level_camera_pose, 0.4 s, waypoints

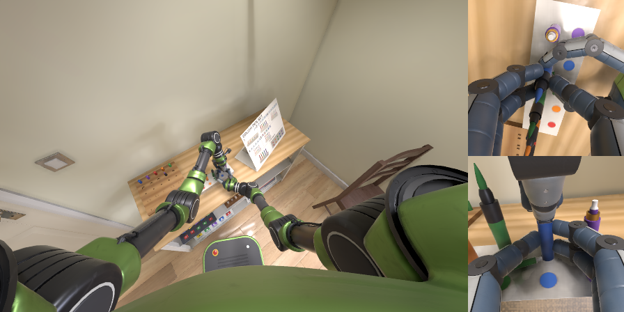R -88 874 452, -59 10 80, 81 0 59, 8, tips 0 -12 145, 12 12 146, -12 13 145. L -88 831 454, -9 99 10, 65 13 -75, 5, tips 0 11 144, 12 -11 146, -12 -11 146. Base. Camera 939, 0 84 54, 100 0 0
R478719363441510580581500559008t500500500i500500500m500500500 L478708364491599510565513425005t500500500i500500500m500500500 B500500500

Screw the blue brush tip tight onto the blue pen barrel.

R478719363441510580581500559000t500523487i500482492m500482491 L478708364489599507582513445016t500507500i500494500m500493500
